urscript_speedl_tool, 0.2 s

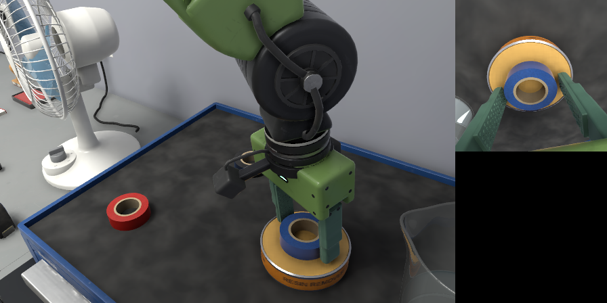R 73 363 339, 12 99 7, -53 0 85, 70. Camera 1364, -4 57 82, 100 7 0

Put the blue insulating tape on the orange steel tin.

speedl(in_tool([0.000, 0.000, 0.000, 0.00, 0.00, 0.00]), a=5)
rq_move(38)
